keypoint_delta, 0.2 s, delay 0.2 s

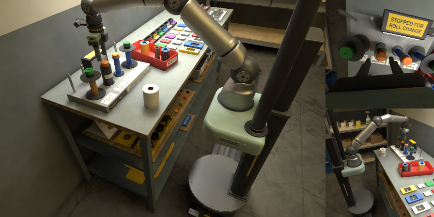R -302 478 923, 0 100 0, 16 0 99, 54. Base. Camera 1546, -1 67 74, 100 1 0

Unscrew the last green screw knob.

R478468451479499503522499499 B500500500
